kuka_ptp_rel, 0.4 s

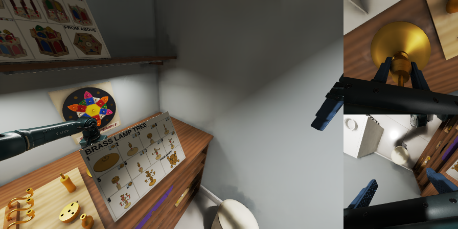R joints 157 70 -125 101 -64 115 -151, 349 -400 416, -1 0 -100, 0 100 0, 110. L joints 86 49 -105 65 -84 72 -158, 548 395 68, 0 0 -100, -11 99 0, 41. Torso joints 412. Base. Head 1 29. Camera 120 2 566, 87 2 -49, 2 -100 0

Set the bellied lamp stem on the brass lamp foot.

R: PTP_REL {A1 0.04, A2 -0.03, A3 0.02, A4 -0.04, A5 0.03, A6 0.05, A7 0.00}
L: PTP_REL {A1 0.67, A2 -0.23, A3 -1.38, A4 -0.04, A5 0.72, A6 -0.38, A7 -1.42}
L: GRIP(51.1)
